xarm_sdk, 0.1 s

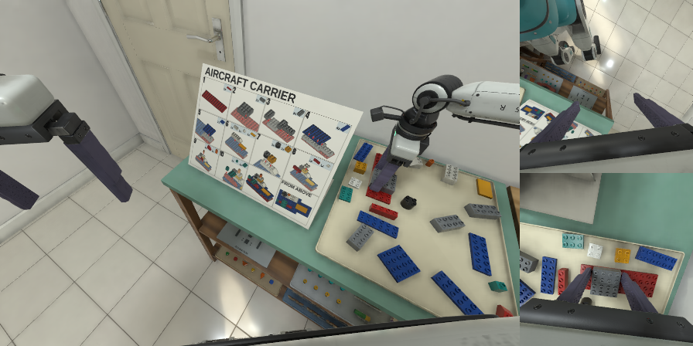R 489 -384 30, 1 0 -100, 83 -55 1, 72. L 340 250 244, 0 0 -100, 0 100 0, 128. Base. Camera 146 -7 498, 64 -6 -77, -9 -100 0
right.set_servo_cartesian([488.7, -384.3, 29.9, 179.6, 0.0, 56.4])
right.set_gripper_position(481)
left.set_servo_cartesian([339.7, 250.3, 243.7, -180.0, 0.1, -179.9])
left.set_gripper_position(850)
base.move(0.0, 0.0, 0.0)

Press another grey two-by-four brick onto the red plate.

right.set_servo_cartesian([488.7, -384.3, 38.9, 179.6, 0.0, 56.4])
right.set_gripper_position(514)
left.set_servo_cartesian([339.7, 250.3, 243.6, -180.0, 0.0, -179.9])
